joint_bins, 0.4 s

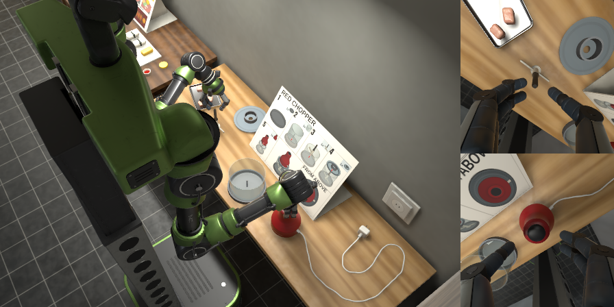R joints 16 -13 128 39 -101 117, 385 -236 968, 0 0 -100, -50 -87 0, 71, tips 0 -45 146, 12 44 147, -12 44 147. L joints 22 -5 115 39 -96 115, 438 293 932, 0 0 -100, 62 -79 0, 33, tips 0 26 145, 12 -24 147, -12 -24 146. Torso joints 709. Base. Camera -108 -711 2217, 30 49 -82, 83 -56 -4

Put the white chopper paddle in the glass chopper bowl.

128 128 128 128 128 128 145 128 128 128 128 128 128 128 128 128 128 125 106 127 149 114 67 128 128 128 128 128 128 128 128 128 128 128 128 128
